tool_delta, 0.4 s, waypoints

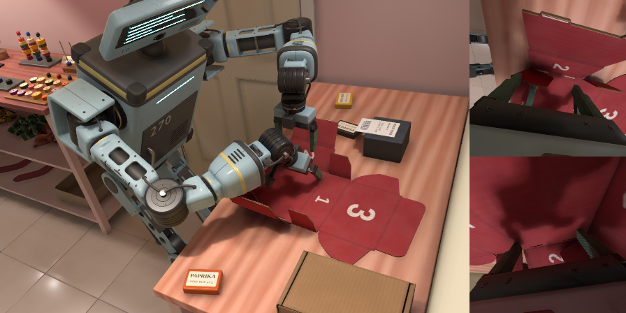R 77 794 963, 32 83 46, -82 0 57, 109. L 74 727 1016, -1 100 1, 82 2 -58, 100. Base. Camera 1672, -9 59 80, 99 15 0

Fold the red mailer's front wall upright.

R508501511500502500501 L499543507497499499499 B500500500
